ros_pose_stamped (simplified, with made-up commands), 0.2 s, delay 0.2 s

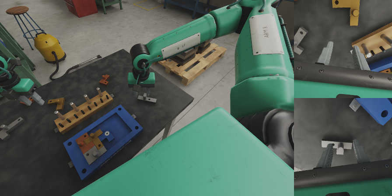R 462 -210 101, 1 1 -100, 48 88 1, 45. L 641 226 126, 0 0 -100, -48 -88 0, 45. Base. Camera 120 -38 572, 52 -31 -79, -50 -86 0
right_pose: {position: {x: 0.4623, y: -0.2104, z: 0.1007}, orientation: {x: 0.248, y: 0.969, z: 0.006, w: 0.001}}
right_gripper: {position: 0.0453}
left_pose: {position: {x: 0.6414, y: 0.2260, z: 0.1265}, orientation: {x: -0.969, y: 0.245, z: 0.000, w: 0.001}}
left_gripper: {position: 0.0449}
base: {forward: 0.0000, left: 0.0000, turn_left: 0.000}

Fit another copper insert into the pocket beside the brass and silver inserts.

right_pose: {position: {x: 0.4880, y: -0.2396, z: 0.0684}, orientation: {x: 0.144, y: 0.990, z: 0.005, w: 0.005}}
left_pose: {position: {x: 0.7180, y: 0.2783, z: 0.1021}, orientation: {x: -0.955, y: 0.295, z: -0.003, w: 0.003}}
base: {forward: 0.0000, left: 0.0000, turn_left: -0.001}
